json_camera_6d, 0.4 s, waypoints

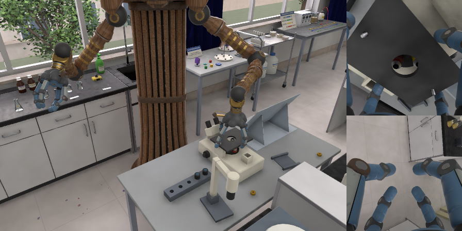R -583 -42 1247, -17 96 -21, -98 -16 9, 50, tips 0 -35 179, 35 0 179, 0 35 179, -35 0 179. L 333 132 1524, 0 86 50, -56 -42 71, 138, tips 0 81 179, 115 0 177, 0 -76 179, -116 0 177. Base. Camera 1073, -2 -85 -52
{"right": {"position": [-0.583, -0.042, 1.247], "rotation": [-0.054, -0.224, -0.973, -0.983, -0.158, 0.091], "gripper": 0.050, "thumb": [0.000, -0.035, 0.179], "index": [0.035, 0.000, 0.179], "middle": [0.000, 0.035, 0.179], "ring": [-0.035, 0.000, 0.179]}, "left": {"position": [0.333, 0.132, 1.524], "rotation": [-0.826, 0.280, -0.488, -0.563, -0.417, 0.713], "gripper": 0.138, "thumb": [0.000, 0.081, 0.179], "index": [0.115, 0.000, 0.177], "middle": [0.000, -0.076, 0.179], "ring": [-0.116, 0.000, 0.177]}, "base": [0.000, 0.000, 0.000]}

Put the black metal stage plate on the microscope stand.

{"right": {"position": [-0.583, -0.042, 1.246], "rotation": [-0.054, -0.224, -0.973, -0.983, -0.158, 0.091], "gripper": 0.050, "thumb": [0.000, -0.035, 0.179], "index": [0.035, 0.000, 0.178], "middle": [0.000, 0.035, 0.178], "ring": [-0.034, 0.000, 0.179]}, "left": {"position": [0.332, 0.122, 1.518], "rotation": [-0.826, 0.280, -0.488, -0.563, -0.419, 0.712], "gripper": 0.144, "thumb": [0.000, 0.084, 0.179], "index": [0.116, 0.000, 0.177], "middle": [0.000, -0.079, 0.179], "ring": [-0.117, 0.000, 0.176]}, "base": [0.000, 0.000, 0.000]}
